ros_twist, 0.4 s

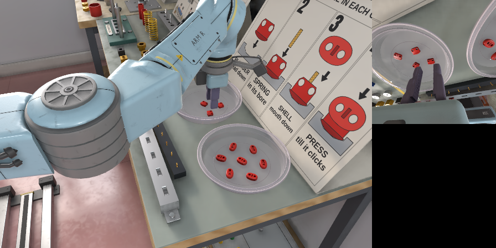R 715 130 44, 0 0 -100, -11 -99 0, 24. Base. Camera 499 -358 445, 22 72 -66, 95 -31 -2

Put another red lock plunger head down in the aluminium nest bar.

twist: {linear: {x: 0.005, y: -0.002, z: -0.031}, angular: {x: 0.00, y: 0.00, z: 0.00}}
gripper: {position: 0.024}
cmd_vel: {linear: {x: 0.000, y: 0.000}, angular: {z: 0.000}}
